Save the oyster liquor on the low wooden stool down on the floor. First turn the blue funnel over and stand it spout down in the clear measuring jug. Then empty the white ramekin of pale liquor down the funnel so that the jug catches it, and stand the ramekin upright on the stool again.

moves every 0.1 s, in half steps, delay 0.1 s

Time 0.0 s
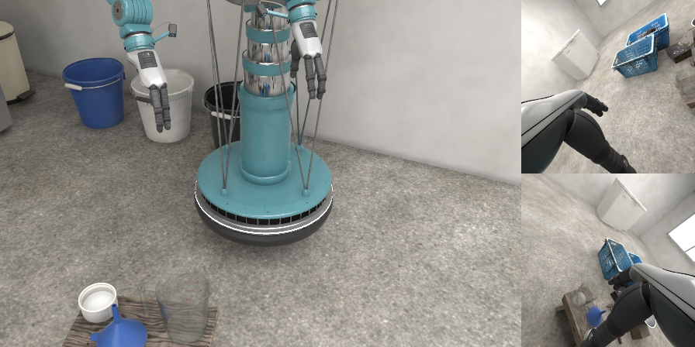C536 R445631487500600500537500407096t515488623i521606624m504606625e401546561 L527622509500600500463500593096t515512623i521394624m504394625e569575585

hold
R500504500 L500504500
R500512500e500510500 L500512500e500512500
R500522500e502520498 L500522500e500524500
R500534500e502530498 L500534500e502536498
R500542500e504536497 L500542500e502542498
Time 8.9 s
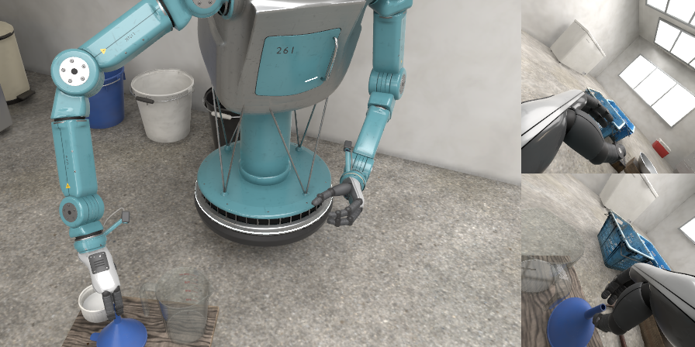C536 R423716421500600500542500409025t515526624i521566625m504566625e409608480 L540680464415500448448500585043t515482624i521424625m504424625e592647566

Rt500504500i500496500m500495500
Ri500496500m500495500
R500502500t500504500i500495500m500495500
Rt500504500i500495500m500495500
R500500500i500495500m500495500
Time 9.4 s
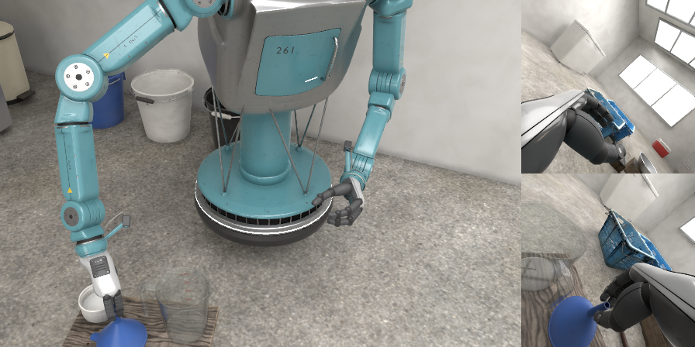C536 R423717421500600500542500409013t516531624i521559625m504558625e409609480 L540680464415500448448500585043t515482624i521424625m504424625e592647566

Rt500504500i500495500m500495500
Rt500499500i500500499m500495500
Rt500501500i500499500m500499500
Rt500509498i500494498m500498499
Rt501517495i499489497m500497498
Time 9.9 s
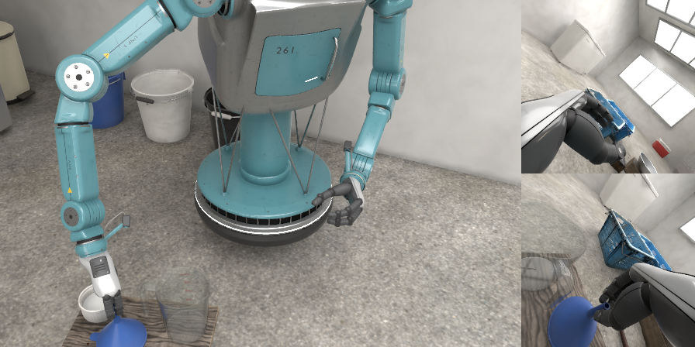C536 R423717421500600500542500409010t515530625i521558626m504554626e409609480 L540680464415500448448500585043t515482624i521424625m504424625e592647566

R500498500i499490497
R500482500t501516495i499490496m500495497
R498462500t501515495
R498436498
R498418498
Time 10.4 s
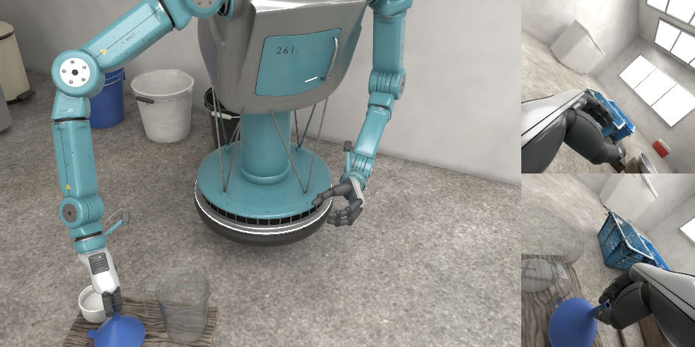C536 R423709421500600500541500409006t515534624i521556625m504554625e405602481 L540680464415500448448500585043t515482624i521424625m504424625e592647566

R498410500t501516495i499490496
R498410502t502518494i499488495m501494497
R500428502t502520493i499487495m501493497
R502456502t502521492i499486494m501493496
R504478501
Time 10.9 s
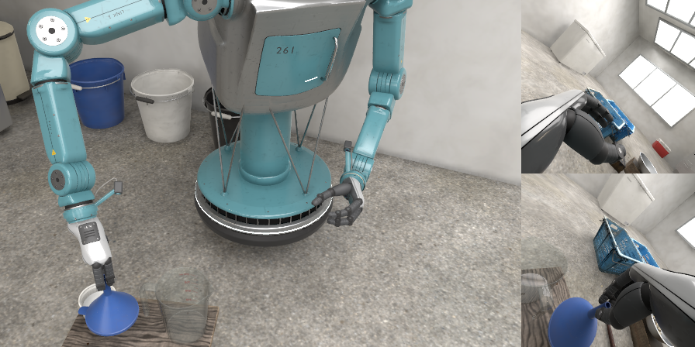C536 R422690421500600500542500409006t516534624i522555625m504555625e399585483 L540680464415500448448500585043t515482624i521424625m504424625e592647566

R504484501t502520492
R502484502e493488505
R500484502e493492507
R503486504e493492507
R504484501
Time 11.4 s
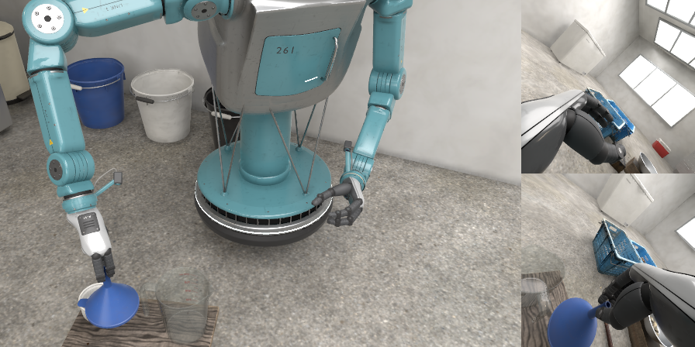C536 R423686421500600500542500409005t516535624i522555625m504555625e398582484 L540680464415500448448500585043t515482624i521424625m504424625e592647566

R502484500
R500484500
R502484500
R502484502
R502484500
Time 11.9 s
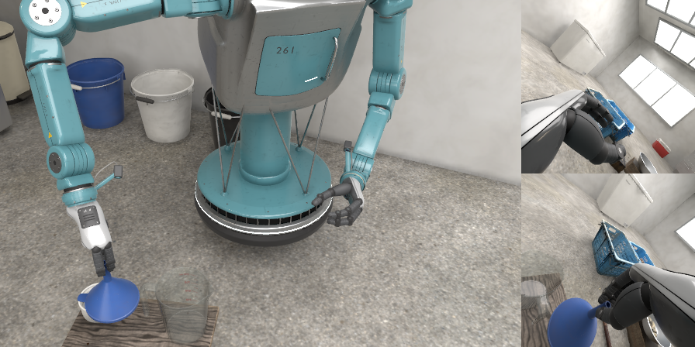C536 R424682421500600500542500409005t516535624i522555625m504555625e397579486 L540680464415500448448500585043t515482624i521424625m504424625e592647566

R515474505
R546456515e484514554 Le500500502
R572448524e484534574
R591460529500502500500e493546556
R598476530e503544524
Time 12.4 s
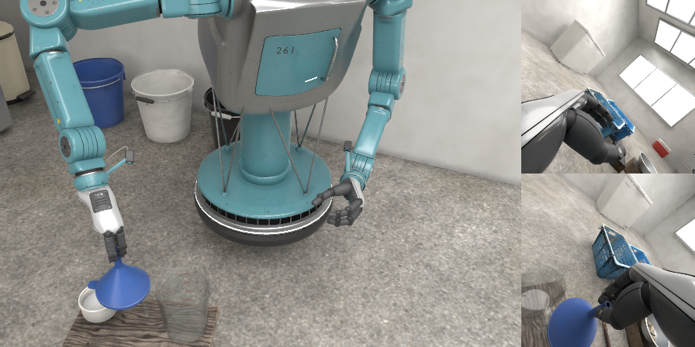C536 R437672426500600500541500409005t516535624i522555625m504555625e394584498 L540680464415500448448500585043t515482624i521424625m504424625e592647566

R600488531
R600494533
R600498533500502500500
R600502531
R600504531500502498500
